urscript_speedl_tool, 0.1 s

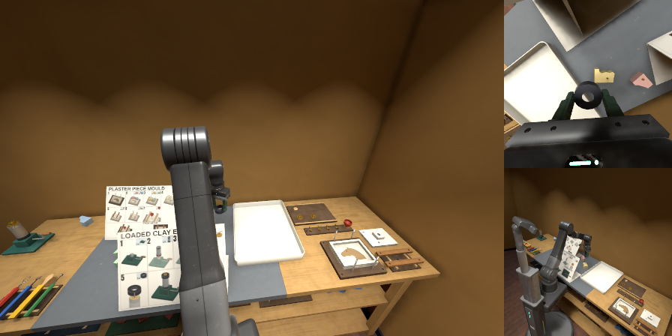R -164 569 670, 0 100 1, -94 0 35, 51. Base. Camera 796, 0 45 89, 100 0 0

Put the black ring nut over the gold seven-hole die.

speedl(in_tool([-0.004, 0.002, 0.002, 0.00, 0.00, 0.00]), a=5)
rq_move(160)
set_base([0.070, 0.302, 0.00])
